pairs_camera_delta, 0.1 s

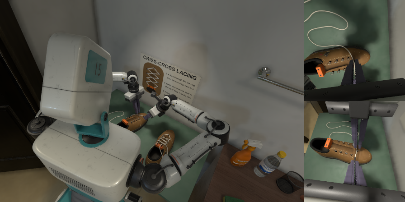R -36 106 1065, -52 42 74, 62 -41 67, 4. L -98 68 1105, 7 81 59, 64 -49 60, 7. Base. Camera 924, 9 -72 -68

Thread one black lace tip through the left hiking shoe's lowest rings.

R: position x=-1 y=-17 z=-23 rotation rx=+1.3 ry=-2.6 rz=+0.0 grip=-3 | L: position x=+10 y=-8 z=-27 rotation rx=+0.9 ry=-1.9 rz=-0.1 grip=+11 | base forward=+0 left=+0 turn_left=+0.0
